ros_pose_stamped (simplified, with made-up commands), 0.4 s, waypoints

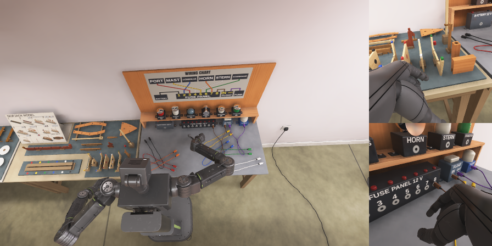R 541 -311 88, 50 29 -82, 50 -87 0, 12, tips 12 22 105, 13 57 105, 5 36 62, -8 34 56, -18 32 50. L 174 388 78, 10 -56 -82, -99 -17 0, 60, tips 13 11 103, 13 -88 104, 5 -37 63, -8 -34 55, -18 -32 50. Base. Camera -166 -280 1538, 50 5 -87, -2 -100 -6
right_pose: {position: {x: 0.5414, y: -0.3111, z: 0.0875}, orientation: {x: -0.922, y: -0.244, z: -0.290, w: 0.078}}
right_gripper: {position: 0.0122}
right_thumb: {thumb_x: 0.0121, thumb_y: 0.0218, thumb_z: 0.1045}
right_index: {index_x: 0.0129, index_y: 0.0570, index_z: 0.1054}
right_middle: {middle_x: 0.0052, middle_y: 0.0362, middle_z: 0.0623}
right_ring: {ring_x: -0.0083, ring_y: 0.0338, ring_z: 0.0558}
right_little: {little_x: -0.0176, little_y: 0.0325, little_z: 0.0503}
left_pose: {position: {x: 0.1743, y: 0.3882, z: 0.0778}, orientation: {x: 0.729, y: -0.616, z: 0.229, w: 0.193}}
left_gripper: {position: 0.0604}
left_thumb: {thumb_x: 0.0127, thumb_y: 0.0106, thumb_z: 0.1032}
left_index: {index_x: 0.0131, index_y: -0.0883, index_z: 0.1041}
left_middle: {middle_x: 0.0052, middle_y: -0.0365, middle_z: 0.0626}
left_ring: {ring_x: -0.0085, ring_y: -0.0340, ring_z: 0.0553}
left_little: {little_x: -0.0181, little_y: -0.0323, little_z: 0.0504}
base: {forward: 0.0000, left: 0.0000, turn_left: 0.000}

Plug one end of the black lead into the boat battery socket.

right_pose: {position: {x: 0.5413, y: -0.3107, z: 0.0877}, orientation: {x: -0.922, y: -0.244, z: -0.290, w: 0.078}}
right_gripper: {position: 0.0126}
right_thumb: {thumb_x: 0.0122, thumb_y: 0.0217, thumb_z: 0.1046}
right_index: {index_x: 0.0128, index_y: 0.0573, index_z: 0.1054}
right_middle: {middle_x: 0.0052, middle_y: 0.0363, middle_z: 0.0618}
right_ring: {ring_x: -0.0083, ring_y: 0.0339, ring_z: 0.0551}
right_little: {little_x: -0.0173, little_y: 0.0324, little_z: 0.0503}
left_pose: {position: {x: 0.1740, y: 0.3889, z: 0.0777}, orientation: {x: 0.729, y: -0.616, z: 0.229, w: 0.193}}
left_gripper: {position: 0.0603}
left_thumb: {thumb_x: 0.0127, thumb_y: 0.0103, thumb_z: 0.1033}
left_index: {index_x: 0.0131, index_y: -0.0891, index_z: 0.1041}
left_middle: {middle_x: 0.0049, middle_y: -0.0363, middle_z: 0.0629}
left_ring: {ring_x: -0.0085, ring_y: -0.0341, ring_z: 0.0552}
left_little: {little_x: -0.0179, little_y: -0.0323, little_z: 0.0503}
base: {forward: -0.0011, left: 0.1229, turn_left: 0.003}
